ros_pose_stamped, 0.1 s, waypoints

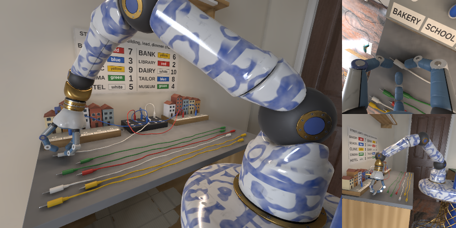R 539 366 15, 3 29 -96, -9 -95 -29, 28, tips 0 -22 132, 19 11 132, -19 11 133. Base. Camera -44 341 279, 80 -55 -25, -56 -83 4
pose: {position: {x: 0.5389, y: 0.3660, z: 0.0154}, orientation: {x: -0.988, y: 0.045, z: -0.006, w: 0.146}}
gripper: {position: 0.0277}
thumb: {thumb_x: 0.0000, thumb_y: -0.0223, thumb_z: 0.1324}
index: {index_x: 0.0188, index_y: 0.0107, index_z: 0.1324}
middle: {middle_x: -0.0187, middle_y: 0.0108, middle_z: 0.1329}
base: {forward: 0.0000, left: 0.0000, turn_left: 0.000}

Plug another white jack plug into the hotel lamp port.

pose: {position: {x: 0.5399, y: 0.3690, z: 0.0036}, orientation: {x: -0.988, y: 0.037, z: -0.010, w: 0.149}}
gripper: {position: 0.0281}
thumb: {thumb_x: 0.0000, thumb_y: -0.0221, thumb_z: 0.1323}
index: {index_x: 0.0183, index_y: 0.0109, index_z: 0.1326}
middle: {middle_x: -0.0186, middle_y: 0.0106, middle_z: 0.1324}
base: {forward: -0.0001, left: -0.0002, turn_left: -0.001}
